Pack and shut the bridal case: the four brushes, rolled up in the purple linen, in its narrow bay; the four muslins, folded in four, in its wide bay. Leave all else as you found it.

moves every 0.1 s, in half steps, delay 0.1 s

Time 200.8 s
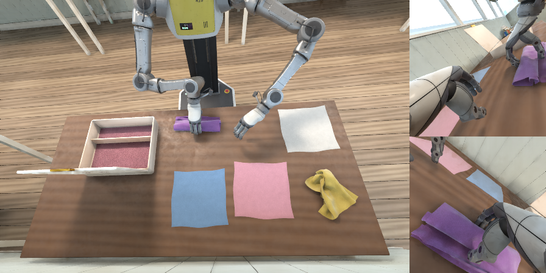C564 R469751390500600501493501400064t512511634i525591635m506591635r489591632e392724450 L524738370468591472568542560037t514476634i525423635m507423635r489422632e606673464

hold
Rt500503500i500498500m500498500r500498500
Rt501506500i500494500m500494500r500494500
Rt501509500i500491500m500491500r500491500
Rt502511500i500489500m500489500r500489500
Rt502511500i500489500m500489500r500489500
R500502502t502510500i500489500m500489500r500489500
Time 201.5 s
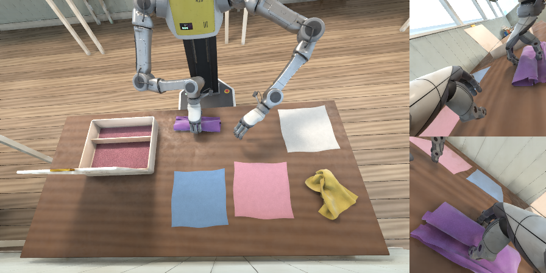C564 R469751390500600501493501400048t513519634i525582635m506582635r489583632e392724450 L524738370468591472568542560037t514476634i525423635m507423635r489422632e606673464

R500504502t500499500i500487500m500488500
Rt501507499i499495499m500497499r500498499
Rt502519497i499491497m500495498r500496499
R497504504t503529495i498489496m500495497r500496499
R498502502t503529494i499487496r500497499
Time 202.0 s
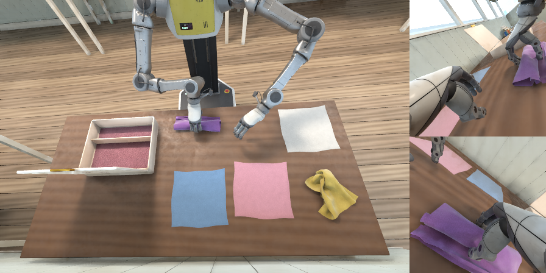C564 R470751390500600501493501400044t513516634i525576636m506576636r489575631e392724450 L525738370468591472568542560037t514476634i525423635m507423635r489422632e606673464

Rt503527494m500494498r500496499
Rt502526494
Rt502525494r500497499
Rt502525494
Rt502525494
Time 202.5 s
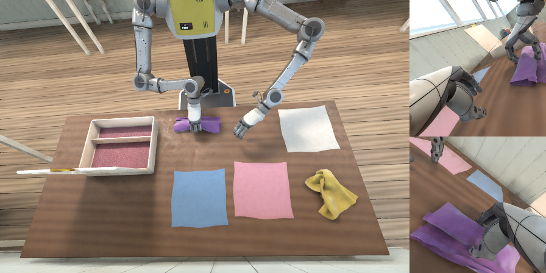C564 R469751390500600501493501400039t514520634i525575635m507575635r489575631e393724450 L524738371468591472568542560037t514476634i525423635m507423635r489422632e606674464

Rt502525494
Rt502525495
Rt502525495
Rt502525495
Rt502525494
Rt502525494
Rt502525494
Rt502525494
Rt502525494
Rt502525494
Rt502525495
R500502502t502525495
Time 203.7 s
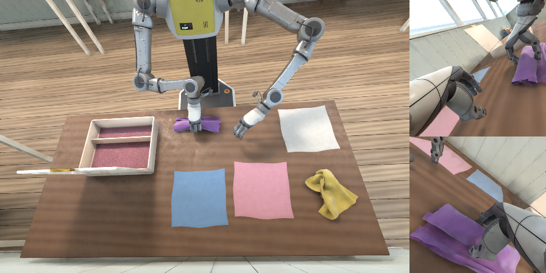C564 R469751390500600501493501400039t514520634i525575635m507575635r489575631e393724450 L524738371468591472568542560037t514476634i525423635m507423635r489422632e606673464

Rt502525494
R498506502t502525494i498488497
Rt502525494
Rt502524495
R498504502t502524495
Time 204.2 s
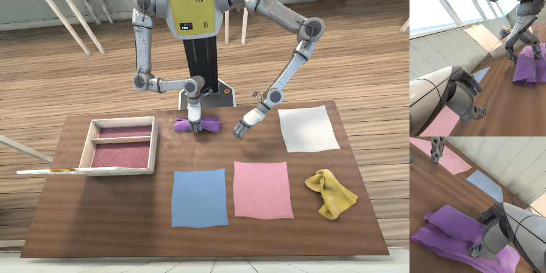C564 R470750390500600501493501400037t514521634i525575635m507575635r489575631e393724450 L525738371468591472568542560037t514476634i525423635m507423635r489422632e606673464

R498502502t502523495r500498500
Rt502521496
R498506502t501516497i500490498
R498506502t499506499m500497500
R498506502t499499501i500499501m500499501
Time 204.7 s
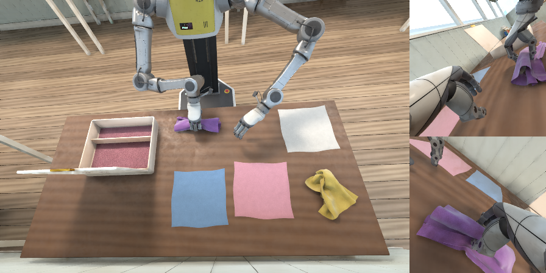C564 R470749390500600501493501400016t516536632i524567634m506569634r489574631e393723449 L525738371468591472568542560037t514476634i525423635m507423635r489422632e606674464

R498504502t499497501i500500501m500500501
R498502502t499499501i500499501m500499501
R498500502t499501500i500498500
R498498502t499502500m500498500
R500496502t500502500i500497499
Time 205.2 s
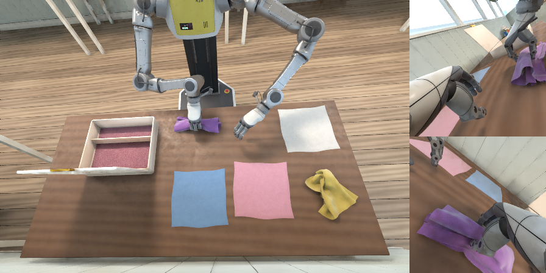C564 R469748390500600501493501400018t516534633i524566635m507568635r489573631e393723449 L524738370468591472568542560037t514476634i525423635m507423635r489422632e606673464

R500496502t500503500m500498500
R500496500t500504499i500497499m500497499r500499500
R498496500t500505499i500497500
R498496502t500506499i500496500m500497499
R500496502t500506498m500497499r500499500
